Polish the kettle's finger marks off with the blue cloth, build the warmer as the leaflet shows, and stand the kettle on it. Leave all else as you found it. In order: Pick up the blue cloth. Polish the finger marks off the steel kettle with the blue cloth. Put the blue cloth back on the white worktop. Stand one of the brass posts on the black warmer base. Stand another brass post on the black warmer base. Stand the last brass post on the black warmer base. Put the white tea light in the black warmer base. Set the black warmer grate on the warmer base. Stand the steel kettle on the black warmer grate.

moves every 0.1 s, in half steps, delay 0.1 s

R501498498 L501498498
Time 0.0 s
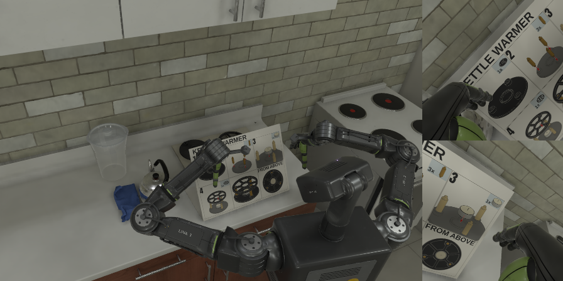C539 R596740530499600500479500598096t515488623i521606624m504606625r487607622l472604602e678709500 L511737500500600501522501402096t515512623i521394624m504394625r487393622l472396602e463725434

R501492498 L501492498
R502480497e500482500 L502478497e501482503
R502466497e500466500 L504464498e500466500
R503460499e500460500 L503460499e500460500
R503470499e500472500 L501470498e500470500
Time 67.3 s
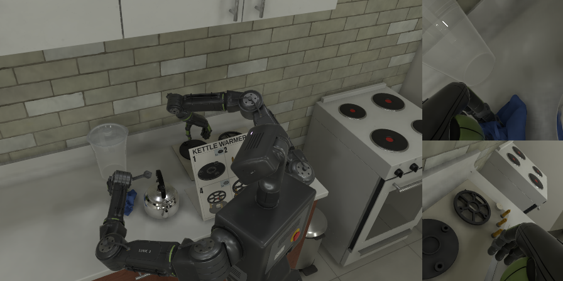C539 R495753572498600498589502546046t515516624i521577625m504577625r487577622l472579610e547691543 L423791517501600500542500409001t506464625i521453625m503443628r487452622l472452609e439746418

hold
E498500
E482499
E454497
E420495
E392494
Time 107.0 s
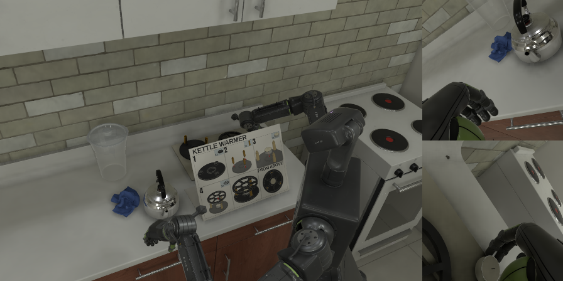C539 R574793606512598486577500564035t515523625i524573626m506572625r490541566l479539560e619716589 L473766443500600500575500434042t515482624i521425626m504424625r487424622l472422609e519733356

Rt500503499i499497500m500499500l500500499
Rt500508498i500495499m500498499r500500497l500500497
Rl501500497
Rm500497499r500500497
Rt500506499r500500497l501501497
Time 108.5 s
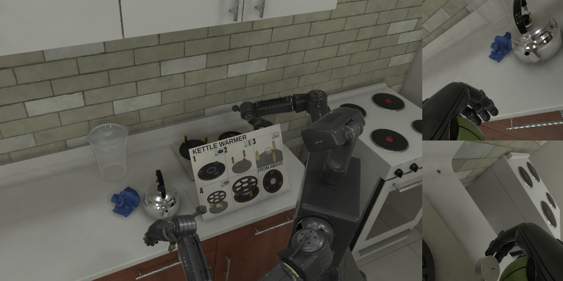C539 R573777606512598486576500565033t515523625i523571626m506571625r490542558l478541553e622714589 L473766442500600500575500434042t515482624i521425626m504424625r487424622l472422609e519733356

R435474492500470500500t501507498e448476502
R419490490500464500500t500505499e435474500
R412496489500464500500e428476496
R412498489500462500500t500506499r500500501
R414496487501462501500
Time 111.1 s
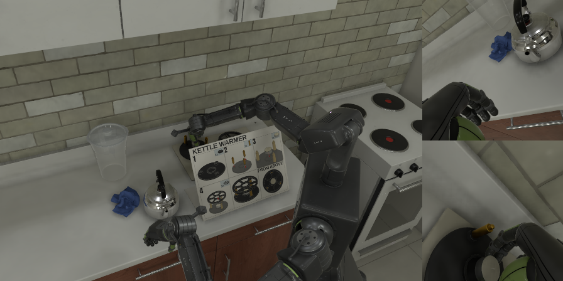C539 R494785597518598505472500596032t515524625i524571625m506571625r490542559l479541553e566713573 L473766442500600500575500434042t515482624i521425626m504424625r487424622l472422609e519733356

R500516500
R501514499
R501512499
R501510499
hold
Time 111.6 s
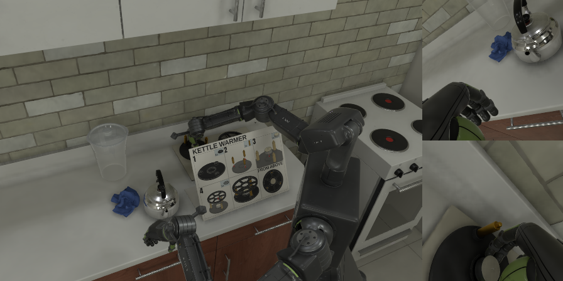C539 R493789598518598506472500596032t515523625i524571625m506571625r490542559l479541553e565715572 L473766442500600500575500434042t515482624i521425626m504424625r487424622l472422609e519733356

R504506499t501507499m500497499
Rt501508499
Rm500496499r500500499
Rt501509498l500500499
R503502497t501508498r500501499
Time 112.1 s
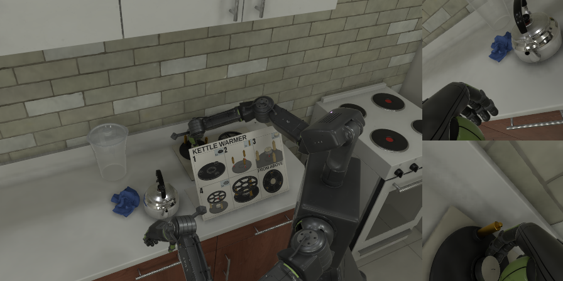C539 R493790598518598506472499596032t515523625i523571625m506570625r490542559l479541553e565715572 L473766442500600500575500434042t515482624i521425626m504424625r487424622l472422609e519733356

R503500497t501506499m500498499
R503500497t500502500i500499500m500499500r500500501
Rt500499500i500501500m500501500r500499501l500500501
R503500497t500497500i500503500m500503500
Rt500495500i500505500m500505500
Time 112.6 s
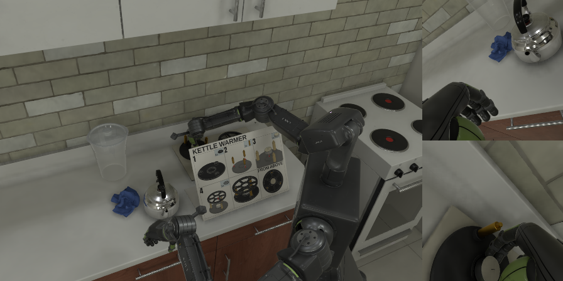C539 R493790598518598506472500596034t515522625i523571625m506571625r490542559l478541553e565715572 L473766442500600500575500434042t515482624i521425626m504424625r487424622l472422609e519733356

Rt500492500i500509500m500507500r500500502l501499502
Rt500495499i500509500m500505500r500499505l501498503
hold
R503492500i500499501r500499504l500499503
R503464500
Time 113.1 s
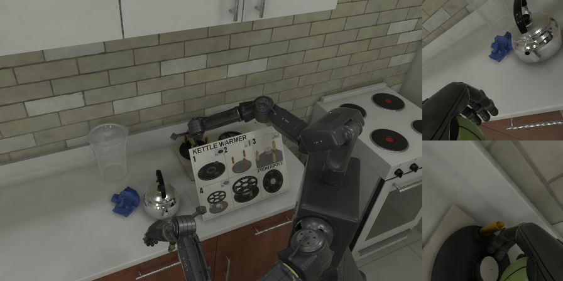C539 R493790597519598505472500596050t515515624i523581625m506578625r490540563l479539556e565715572 L473766442500600500575500434042t515482624i521425626m504424625r487424622l472422609e519733356

R503434500i500497500r500500502l500500502
R504422499
R513430499500502500500t500494500i500506499m500506500l500500502e513464504
R535454504499514504500t500488500i500512500m500512500e521472513
R559480508500528508500
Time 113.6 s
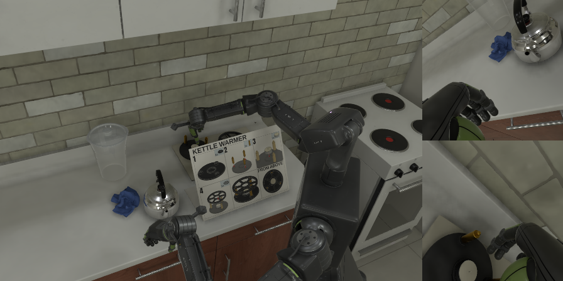C539 R495774598518598505474500597054t515513624i523582625m506581625r490540566l479539559e570706575 L473766442500600500575500434042t515482624i521425626m504424625r487424622l472422609e519733356

R575494510501534510500
R581500510500536508500
R579502508500536508500
R579502508500536508500
R579500508500536508500e551500520
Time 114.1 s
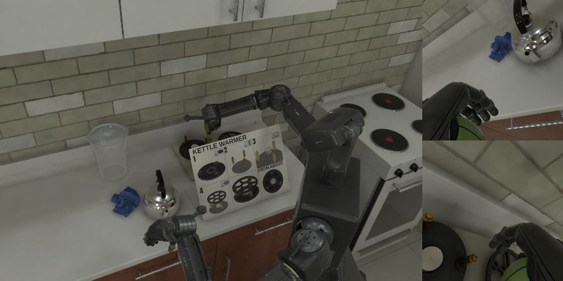C539 R515773600510600501506498600071t515504624i523590625m506590625r490540566l478539560e585707583 L473766442500600500575500434042t515482624i521425626m504424625r487424622l472422609e519733356

R579500508499536510500
R574504508500536508500
R566510507500532508500
R547528504500520506500
R524542501
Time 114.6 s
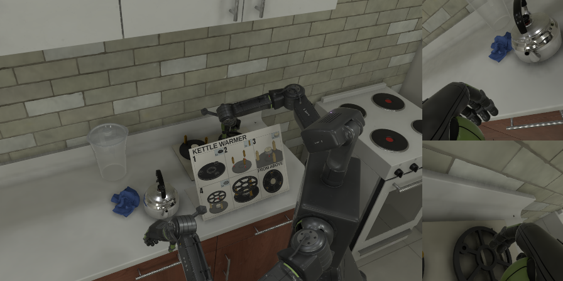C539 R534776603500600499537501593072t515504624i523590625m506590625r490540566l478539560e599709587 L473766442500600500575500434042t515482624i521425626m504424625r487424622l472422609e519733356

R508530500
R501508499
hold
hold
hold
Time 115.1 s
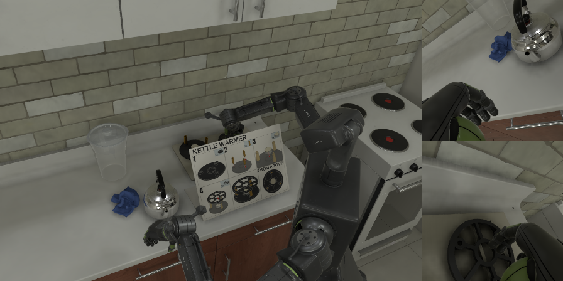C539 R535781603500600499538501592072t515504624i523590625m506590625r490540566l478539560e599711587 L473766442500600500575500434042t515482624i521425626m504424625r487424622l472422609e519733356

hold
R503516500500502500500
R504534499
R504540499e483508497
R504536499501500501500
R511520503
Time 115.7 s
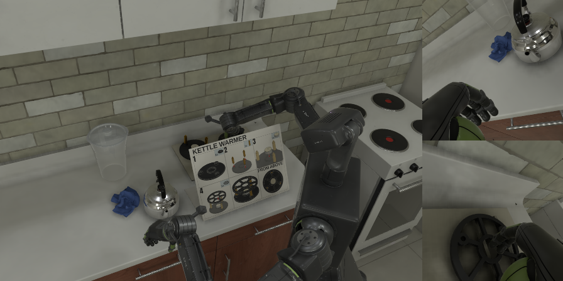C539 R536788603501600499539500592072t515504624i523590625m506590625r490540566l478539560e597712587 L473766442500600500575500434042t515482624i521425626m504424625r487424622l472422609e519733356

R520506506
R524500507
R524500507
R516502504m500502500
R507506501
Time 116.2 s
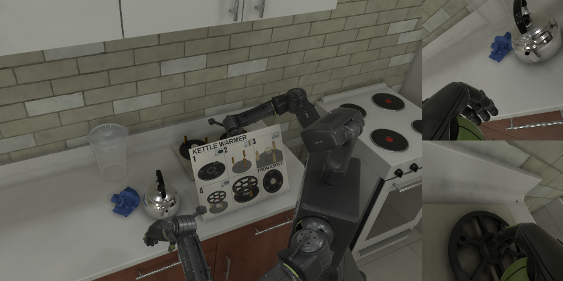C539 R540791605500600500539500592071t515503624i523590625m506589625r490540566l478539560e602713588 L473766442500600500575500434042t515482624i521425626m504424625r487424622l472422609e519733356

hold
Rt500500501m499503501
hold
R503498500
hold
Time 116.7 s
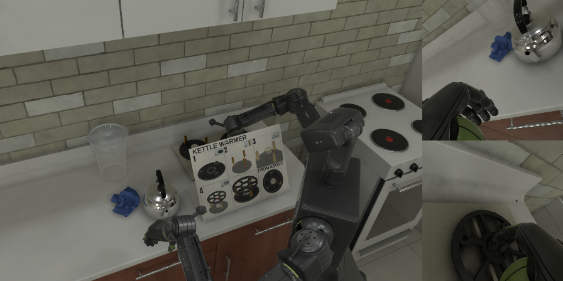C539 R540792605500600500539500592072t515503625i523590625m506590626r490540566l478539560e602714588 L473766442500600500575500434042t515482624i521425626m504424625r487424622l472422609e519733356

hold
Ri500498500m500501500
Rt500503500i500495500m500496500
Ri500495500
Rt500503500i500495500m500495500
Rt500498500i500495500m500495500
Ri500495500m500495500
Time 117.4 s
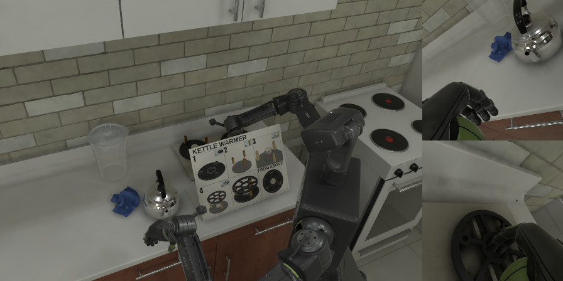C539 R541792605500600500539500592065t515505625i523583625m506585626r490540566l478539560e602714588 L473766442500600500575500434042t515482624i521425626m504424625r487424622l472422609e519733356

Ri500495500m500495500
Ri500495500m500495499
Ri500495500m500494499
Rt500499500i500495500m500494500
Ri500501500
Rt500499500m500495500
Rt500507500i500496499m500497498l501501499
Rt501520499i500489498m499491497r500500497l501501498
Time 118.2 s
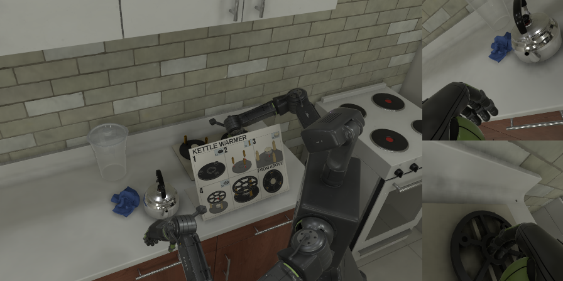C539 R541792606500600500539500592059t515503625i523578625m507576626r490540566l479539560e602714588 L473766443500600500575500434042t515482624i521425626m504424625r487424622l472422609e519733356

Rt502532497i499484497m499486495l501500497
Rt502531497i499485498m499485496r500500497l500500497
Rt501531496i499483497m499481495r500500497
R500490497t501531495i499482497r500500497l501500498
R500480497r500500497l501501498
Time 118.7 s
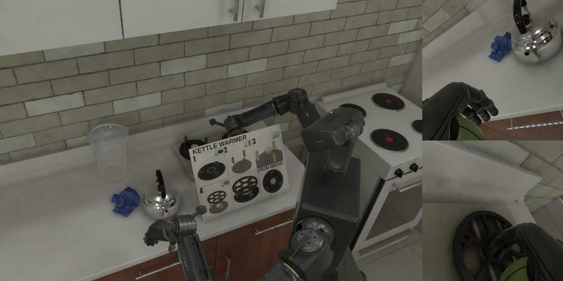C539 R541791605500600500539500592052t515507625i523574625m506575625r490540561l479539556e602714588 L473766443500600500575500434042t515482624i521425626m504424625r487424622l472422609e519733356

R500458497i499483496r500500497l501501498
R501432499i499484496l500500498
R500418497r500501497l500500498
R497422494e504476499
R489442492501492499500e494478497
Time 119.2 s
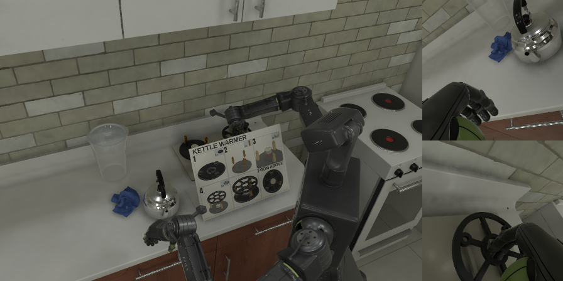C539 R540776605500600499539501592052t515507625i523573625m506574626r491541557l479540552e605710588 L473766443500600500575500434042t515482624i521425626m504424625r487424622l472422609e519733356

R483466492501478499500r499501499l500501499
R480482492501468499500
R477488492503464500500
R476492490501464501500r500502499l500501499
R475494489501464501500
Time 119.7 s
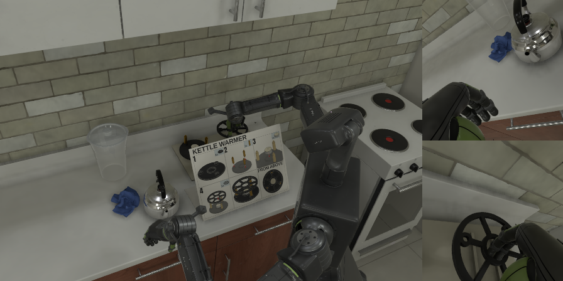C539 R534771603500600500512500599052t515507625i523573625m506574626r490542556l478541551e607708588 L473766443500600500575500434042t515482624i521425626m504424625r487424622l472422609e519733356

R473494487503464500500
R473494487503464500500
R473494487500464500500
R473494487500464500500e503494500
R473494487501464501500e496494499
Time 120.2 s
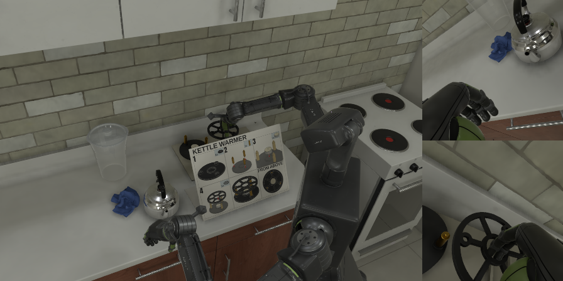C539 R526771600501600500477501597052t515507625i523573625m506574626r490543556l478542551e607709588 L473766443500600500575500434042t515482624i521425626m504424625r487424622l472422609e519733356

R472494489501464501500e500498500
R475494489501464501500
R475494489501464501500
R473494487501466501500
R472494489501464501500
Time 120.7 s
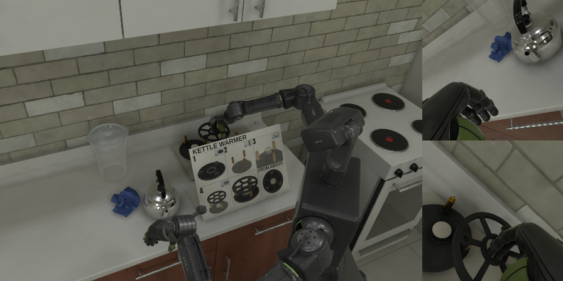C539 R518771598501600500446500584052t515507625i523573625m506574626r490543556l478542551e607709588 L473766443500600500575500434042t515482624i521425626m504424625r487424622l472422609e519733356

R472494489501464501500
R473494487501464501500
R473494487500464503500
R475494489500464503500e490496499
R476494490501464501500e489490497
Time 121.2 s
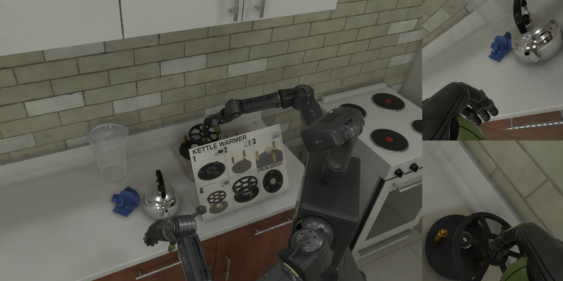C539 R510771595500600500420500560052t515507625i523573625m506574626r490543556l478542551e606709588 L473766443500600500575500434042t515482624i521425626m504424625r487424622l472422609e519733356

R479494490501464501500
R480504489500470500500
R482516490500478500500
R487516493501488501500
R496506496
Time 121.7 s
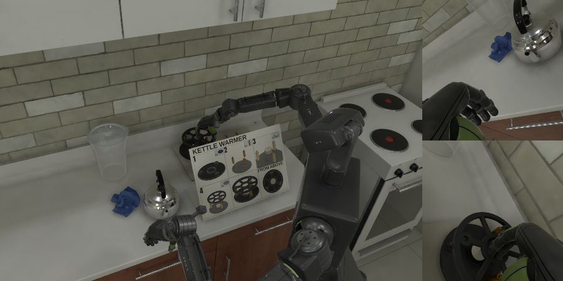C539 R505775593501600501408501539052t515507625i523573625m506574626r490543556l478542551e602709588 L473766443500600500575500434042t515482624i521425626m504424625r487424622l472422609e519733356

R500496497500500503500
hold
hold
R500494500501500504500
R497498500500502506500
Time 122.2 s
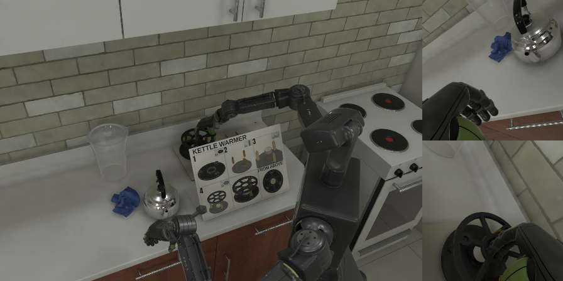C539 R504775593500600501408499539052t515507625i523573625m506574626r490543556l478542551e602709588 L473766442500600500575500434042t515482624i521425626m504424625r487424622l472422609e519733356

R494500500501502507500
R492498500501502507500
R493498499500502506500
R499502499
R501506499
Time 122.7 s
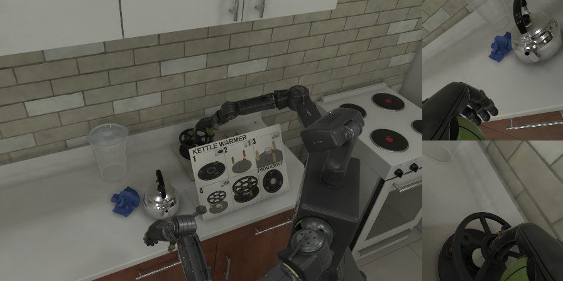C539 R502777594496600500409496541052t515507625i523573625m506574626r490543556l478542551e602710588 L473766443500600500575500434042t515482624i521425626m504424625r487424622l472422609e519733356

R503506497501500501500
R503506497t500533495m499484494
R501506499
R501502499
hold
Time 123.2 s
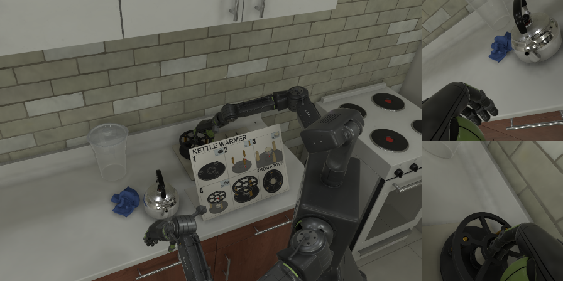C539 R502779594495600500409496541052t514507625i523573625m506574626r490543556l478542551e601711588 L473766443500600500575500434042t515482624i521425626m504424625r487424622l472422609e519733356

hold
Rt501531496i500485497m499484495
R501500499t500515499i500493499m500492498
Rt500499500i500501500m500501500
Rt500498500i500503500m500502500
Rt500496500i500504500m500504500
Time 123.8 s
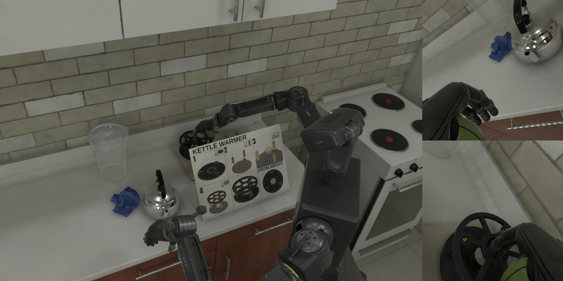C539 R502779594495600501409496541056t514504624i523575626m507576626r490543556l478542551e601711588 L473766442500600500575500434042t515482624i521425626m504424625r487424622l472422609e519734356

Rt500495500i500514500m500513500r500498502l500499502
Rt501495500i500512500r500499504l500499503
Rt501500500m500508500r500498507l501498506
Rt501505500i501502500l500499504
Rt500507500r500500504
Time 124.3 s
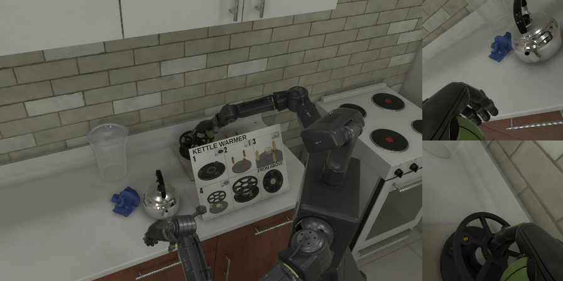C539 R502780594495600501409495541072t515501624i523588626m507588626r490541562l478540556e601711588 L473766442500600500575500434042t515482624i521425626m504424625r487424622l472422609e519734356

Rt500505500r500500502l500500502
Rr500500502
Rt500503500
R501476499r500500502l500500501
R500446497t500501500i500501500m500499500r500499502l501499502
R487426490500496497500i500490500m500488500r500499501
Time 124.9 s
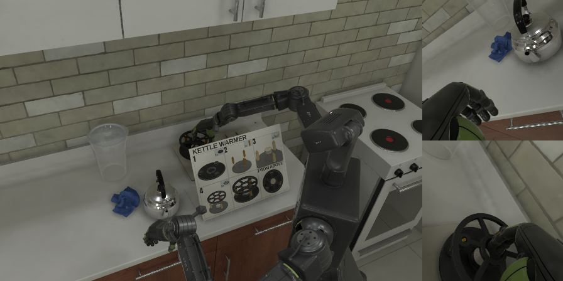C539 R502774594495600501409495541067t515506624i524588626m507588626r490541566l478539559e602710588 L473766443500600500575500434042t515482624i521425626m504424625r487424622l472422609e519734356

R470424482500488494500t500499500
R449424475500480494500i500490499m500488499e448462485
R438428469499476493500i500494499e433464479
R435434463500476492500i500494500m500496500
R439440456500476492500t500506500i500498500m500498500
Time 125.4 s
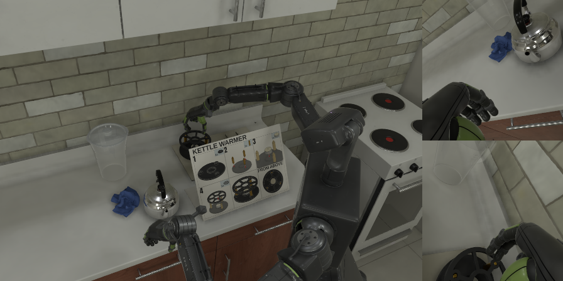C539 R489755587501600500403501524054t515505624i524575625m507573625r490540566l479539560e589702583 L473766442500600500575500434042t515482624i521425626m504424625r487424622l472422609e519733356

R445448448501476493500t501517499i499494499m499494498r500500498l500501498
R452458438500478494500t500511500i500499500m499500500r499500500l500501500
R459470428500480494500t500503500m500500501
R464480422500482494500t500511498i500495499m500496499r500500499l500500499e448484465
R470490414501484496500t500504500i500501500m500501500r501500500l500499500e455484466
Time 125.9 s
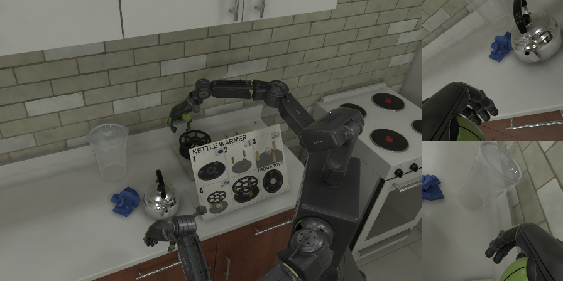C539 R476746569508600501400508504038t515518624i524571625m506570625r490540566l479540559e572697575 L473766442500600500575500434042t515482624i521425626m504424625r487424622l472422609e519733356

R474496407500486497500t500511499i500496500m500497499r500500499l500500499e459490468
R477500404499486496500t500498501i500503501m500504501r500500501l500500501e456496465
R477500401500486494500e453496459
R477502401500484494500i500503500e453498456
R477502401499484496500e453500453
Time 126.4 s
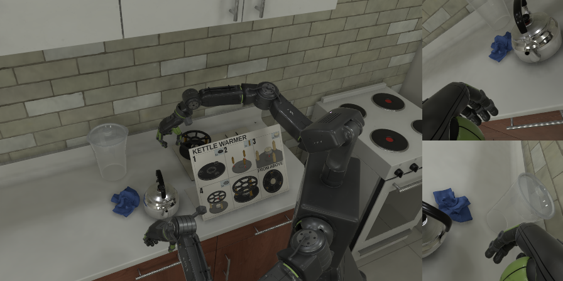C539 R469746543513599503401513490035t515522624i524572625m506572625r490540566l478539559e561695564 L473766442500600500575500434042t515482624i521425626m504424625r487424622l472422609e519733356

R479502402500486497500e453502451
R479502402500486497500e452500444
R477500404499484496500
R477500401499484496500
R486502429500490497500
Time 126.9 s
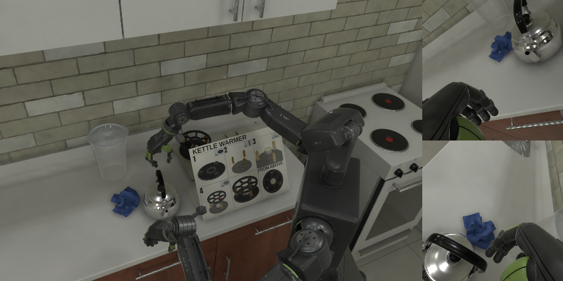C539 R462747516516599504405517475036t515521624i524572625m506572625r490540566l478539559e548696549 L473766442500600500575500434042t515482624i521425626m504424625r487424622l472422609e519733356

R496500470
R503498497500498500500
hold
hold
hold
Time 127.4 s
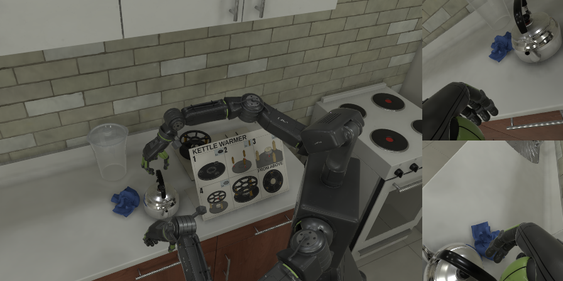C539 R461747512517598505405518473036t515521624i524572625m506572625r490540566l478539559e546696546 L473766442500600500575500434042t515482624i521425626m504424625r487424622l472422609e519733356

hold
R503522506500502500500
R503546508
R504554507
R504546504e496518501
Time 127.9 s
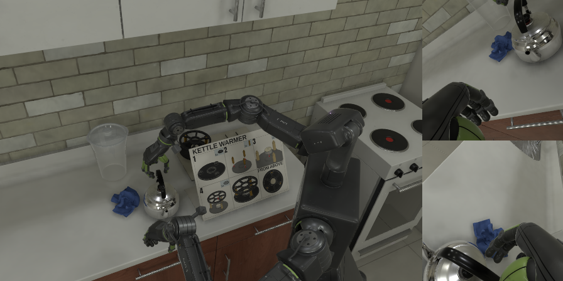C539 R461755513517598505405518474036t515521624i524572625m506572625r490540566l478539559e546700548 L473766442500600500575500434042t515482624i521425626m504424625r487424622l472422609e519733356

R504542501
R504536499
R504524501
R503506503
hold
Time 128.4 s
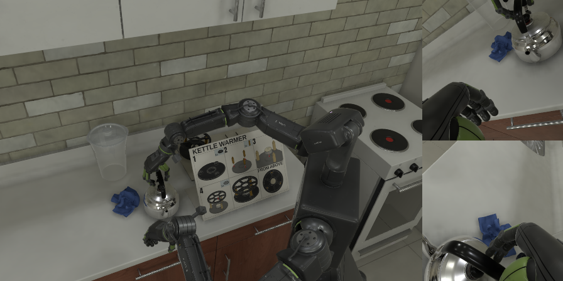C539 R461764513517598505405518474036t515521624i524572625m506572625r490540566l478539559e546703548 L473766442500600500575500434042t515482624i521425626m504424625r487424622l472422609e519733356

Rt500506500i500496500m500495500
hold
Ri500496500m500495500
Rt500504500i500496500m500495500
Rt500504500i500496500m500495500
Ri500496500m500495500
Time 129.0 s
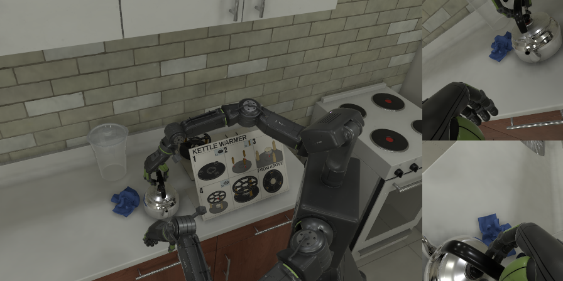C539 R461764513517598505405518474023t516528624i524567625m506565625r490540566l478539559e546703548 L473766442500600500575500434042t515482624i521425626m504424625r487424622l472422609e519733356

Rt499504500i500495500m500495500
Rt499504500i500496500m500495500
Rt500504500i500495500m500495500
Rt500504500i500495500m500495500
Rt500499500i500495500m500495500
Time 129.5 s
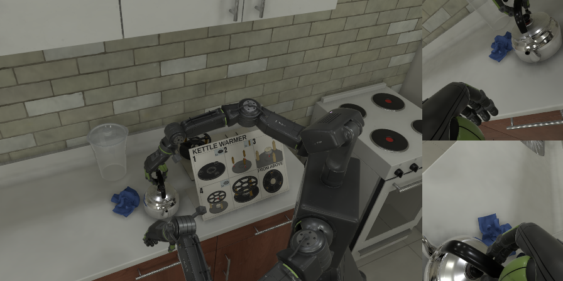C539 R461764513517598505405518474010t515533624i524560625m506557625r490540566l478539559e546703548 L473766442500600500575500434042t515482624i521425626m504424625r487424622l472422609e519733356

Ri500495500m500495500
Ri500495500m500495500
Ri500495500
Rt501506499i499498499m500498499
Rt502518495i498493497m500493496r500500498l501500498
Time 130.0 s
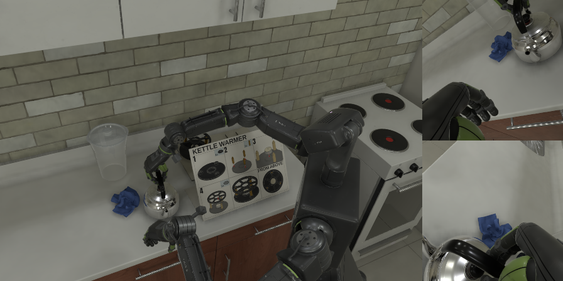C539 R461764513517598505405518474004t515532624i524552626m506550626r490540566l478539559e546703548 L473766442500600500575500434042t515482624i521425626m504424625r487424622l472422609e519733356

R504492504t500505500i500498500m501500500r500500501l501500500
R506466514t500505498i500497499m500498499r500501500
R507436527t501517492i498489495m499492495r500501498l500500499
R510422538t504530484i495482491m498485491r500500497l500500497
R511428545499502501500t504529484r500500497e516472513
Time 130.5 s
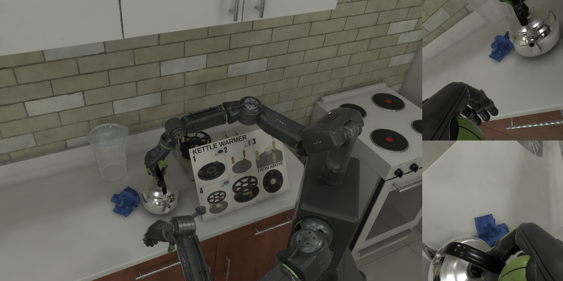C539 R462755517517598505405518474000t516541622i524549624m507547623r490541564l479539558e548699551 L473766442500600500575500434042t515482624i521425626m504424625r487424622l472422609e519733356

R513440555499512501500t504528485i495484492r500500497l501500498e517472514
R513456566500522500500t504527486m498487492r500500497l501501498
R513470578500530500500i495482491r500500497l501501498
R513476586500534500500i495481490m499490493r500500497l500500498
R516482589500534500500i495480490l500500498
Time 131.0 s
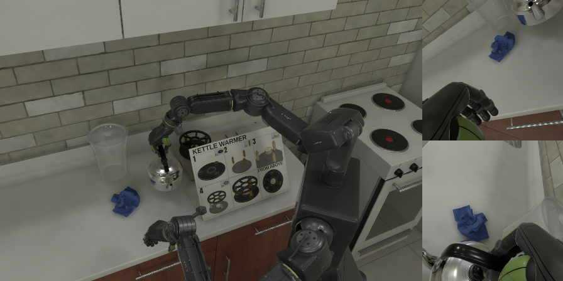C539 R464743534517599501402517492000t516543621i523550625m506543622r490540560l479540554e555694557 L473766442500600500575500434042t515482624i521425626m504424625r487424622l472422609e519733356

R517484590500534500500r500501497l500500498e520492520
R520484588500534500500m499491494l500501498e520490517
R521484586500534500500e520494517
R528486585500534500500r499501499e523496520
R534490582500534500500l500501499e526496523
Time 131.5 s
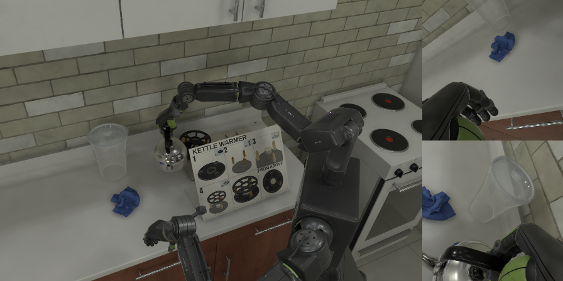C539 R468740558517599495404517523000t516544621i524550625m505542621r490541557l479541552e562692564 L473766442500600500575500434042t515482624i521425626m504424625r487424622l472422609e520733356

R543492579501534499500t503526487r499501499e533496524
R550494575501532499500e534496525
R554496573500532500500e540498528
R557496571500534500500e540498528
R560498571500534500500i493480489r500501500e540498525
